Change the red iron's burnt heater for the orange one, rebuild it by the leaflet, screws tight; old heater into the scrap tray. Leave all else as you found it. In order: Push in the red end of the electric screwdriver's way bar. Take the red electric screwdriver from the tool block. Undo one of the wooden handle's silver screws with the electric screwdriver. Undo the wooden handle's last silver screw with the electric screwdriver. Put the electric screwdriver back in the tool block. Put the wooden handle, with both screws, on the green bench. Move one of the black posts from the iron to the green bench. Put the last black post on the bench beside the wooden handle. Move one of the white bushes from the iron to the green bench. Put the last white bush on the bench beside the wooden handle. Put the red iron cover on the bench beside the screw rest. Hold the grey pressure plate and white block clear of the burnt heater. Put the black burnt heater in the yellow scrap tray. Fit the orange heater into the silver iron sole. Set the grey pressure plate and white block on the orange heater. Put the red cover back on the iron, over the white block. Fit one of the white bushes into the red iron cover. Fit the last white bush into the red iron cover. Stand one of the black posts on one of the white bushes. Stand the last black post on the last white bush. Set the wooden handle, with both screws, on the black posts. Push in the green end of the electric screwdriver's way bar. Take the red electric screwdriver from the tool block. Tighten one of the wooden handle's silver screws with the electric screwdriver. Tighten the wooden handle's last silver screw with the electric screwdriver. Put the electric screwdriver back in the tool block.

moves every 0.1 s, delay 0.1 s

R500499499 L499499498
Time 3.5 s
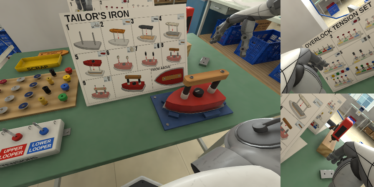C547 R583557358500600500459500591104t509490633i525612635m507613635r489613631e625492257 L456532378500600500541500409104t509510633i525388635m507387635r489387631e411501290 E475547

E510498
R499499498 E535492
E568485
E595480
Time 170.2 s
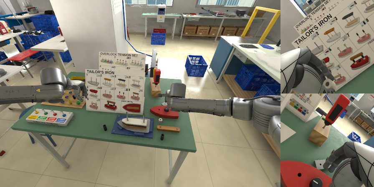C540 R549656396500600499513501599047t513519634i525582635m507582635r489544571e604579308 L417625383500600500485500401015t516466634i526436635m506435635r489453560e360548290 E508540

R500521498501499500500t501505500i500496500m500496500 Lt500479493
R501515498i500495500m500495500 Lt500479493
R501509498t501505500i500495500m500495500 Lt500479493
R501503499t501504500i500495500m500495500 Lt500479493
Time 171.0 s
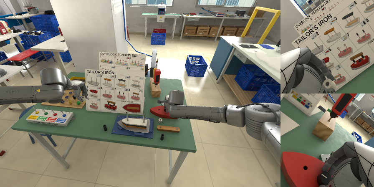C540 R549664396500600500512500599028t515528634i526572636m507572636r489544571e603583307 L417625383500600500485500401015t516466634i526436635m506435635r489453560e360549290 E508540

Rt500505499i500497499m500497499 Lt499479493
Rt502517496i499493498m500494497r500500497 Lt499479493
Rt503528491i498490496m500490495 Lt499479493
Rt503529490i498488496m500488495r500500497 Lt499479493
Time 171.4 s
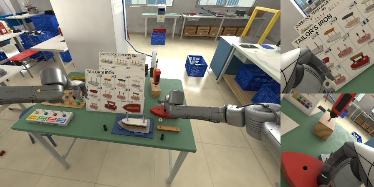C540 R549664396500600500512500599025t515529634i526570635m507570635r489544569e603583307 L417625383500600500485500401015t516466634i526436635m506435635r489453560e360549290 E508540

Rt503528491i498486496m499487495r500500497 Lt499479493
Rt503528491m499486495r500500497 Lt499479493
R500492499t503528491r500500497 Lt499480493i498510496
R501482499t503528490r500501497 Lt499480493
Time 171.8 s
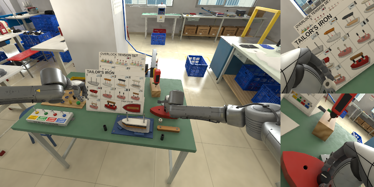C540 R549663396500600500512500599024t515530634i526570636m506570635r489544565e603583307 L417625383500600500485500401015t516467634i526436635m506435635r489453560e360549290 E508540

R501470499t502527490i498485495r500501497 Lt499479493
R501460498t502527490r500501497e507475504 Lt499479493i498509497m500512495
R501453498t502527490e507469505 Lt499479493
R501448499t502527490r500501498e506469504 Lt499479493
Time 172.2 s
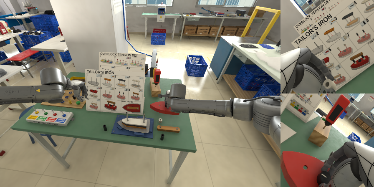C540 R549650396500600500512500599024t515530634i526570635m506570635r489545562e606576308 L417625383500600500485500401015t516467634i525436635m506435635r489453560e360548290 E508540

R499446499500501500500t502527490e504467504 Lt499479493
R496448497t502527490r500501499 Lt499479493
R489456495t502527491 Lt499479493
R480464492t502527491 Lt498479493
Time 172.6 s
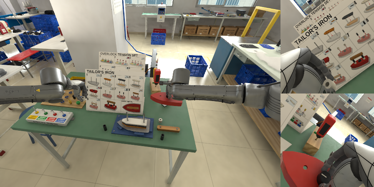C540 R546627395500600501513499599024t515530634i526570635m506570635r489546560e609560309 L417625383500600500485500401015t516467634i525436635m506435635r489453560e360548290 E508540

R469477489t502527491 Lt498479493
R460487486t502527490e475494514 Lt498479493
R454493483t502527490e472496514 Lt498479493
R450496482t502527490 Lt498479493
